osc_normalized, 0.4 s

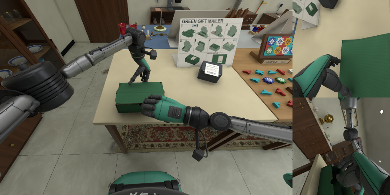R 361 -25 927, 56 50 -65, -6 81 58, 16, tips 14 31 124, 22 63 127, 4 62 126, -13 62 121, -28 63 109. L 568 12 887, -31 41 -86, -53 68 51, 96, tips 15 9 124, 22 -101 126, 4 -102 125, -13 -103 122, -27 -99 105. Base. Head -3 43. Camera 139 -5 1282, 63 -4 -77, -5 -100 1

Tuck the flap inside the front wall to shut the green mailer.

[0.014, -0.006, 0.036, -0.004, 0.031, 0.014, 0.67, 0.007, 0.005, -0.001, 0.000, 0.000, 0.000, 0.000, -0.001, -0.006, 0.000, 0.000, 0.000, 0.000, 0.000, 0.000, 0.000, 0.000, 0.000, 0.000, 0.000, 0.000, -0.99, 0.000, 0.000, 0.000, -0.008, -0.011, -0.008, 0.000, 0.000, 0.000, 0.000, 0.000, 0.000, 0.000, 0.000, 0.000, 0.000, 0.000, 0.000, 0.000, 0.000]
